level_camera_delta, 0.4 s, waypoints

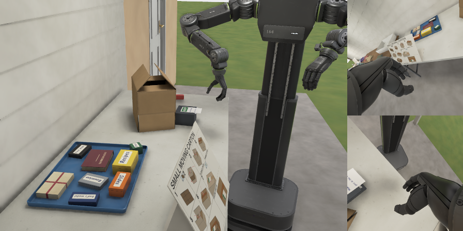R 205 517 1467, -54 84 4, 84 54 -3, 45, tips 13 11 105, 18 68 105, 4 69 105, -11 69 102, -23 71 91. L 530 361 1140, 0 100 0, 87 0 50, 24, tips 13 -21 104, 18 -58 106, 3 -57 106, -10 -58 102, -23 -60 92. Base. Camera 746, 1 40 92, 100 -1 0

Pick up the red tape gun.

R430558640523465516501t500501500i500499500m500499500r500499500l500500500 L500500500t500500500i499501500m500499500r500499500l500499500 B500500500
